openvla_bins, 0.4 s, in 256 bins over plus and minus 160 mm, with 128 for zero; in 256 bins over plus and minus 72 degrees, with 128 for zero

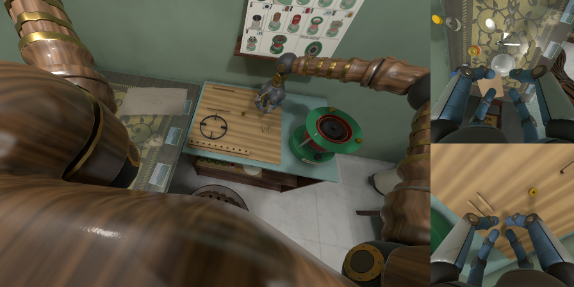R 297 -211 853, 0 43 90, 10 -90 43, 27, tips 0 -23 179, 23 0 178, 0 23 179, -23 0 179. L -694 -7 384, -1 42 91, 69 -66 31, 50, tips 0 35 179, 35 0 178, 0 -34 179, -35 0 179. Base. Camera 1556, 0 -42 -91

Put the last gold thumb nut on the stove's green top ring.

115 128 137 128 115 100 35 128 128 128 128 128 128 128 128 128 128 128 128 128 128 128 128 128 128 65 128 128 128 128 128 128 128 128 128 128 128 128 128 128 128
